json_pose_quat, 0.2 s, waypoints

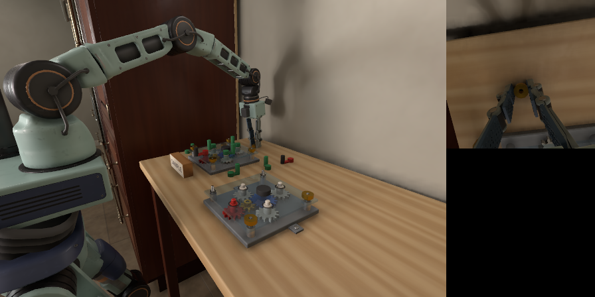R 716 145 25, 12 0 -99, 6 -100 1, 25. Base. Camera 61 -583 332, 52 79 -32, 82 -56 -4
{"arm": {"position": [0.716, 0.145, 0.025], "rotation": [0.002, 0.998, 0.029, 0.058], "gripper": 0.025}, "base": [0.000, 0.000, 0.000]}

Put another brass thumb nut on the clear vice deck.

{"arm": {"position": [0.716, 0.144, 0.043], "gripper": 0.016}}
